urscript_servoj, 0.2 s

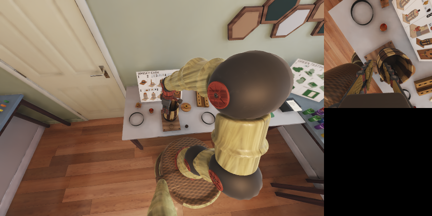R joints -5 -12 38 115 0 39 -47, 409 34 228, -1 0 -100, 79 -62 -1, 35. Torso joints 268. Base. Camera 38 173 942, 48 -13 -87, -26 -97 0
servoj([-0.0853, -0.2110, 0.6584, 2.0129, 0.0085, 0.6867, -0.8289])
rq_move(188)
set_torso([0.268])
set_base([0.000, 0.000, 0.0000])

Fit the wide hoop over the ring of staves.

servoj([-0.1864, -0.1532, 0.6440, 1.9459, 0.0091, 0.7109, -0.6234])
rq_move(112)
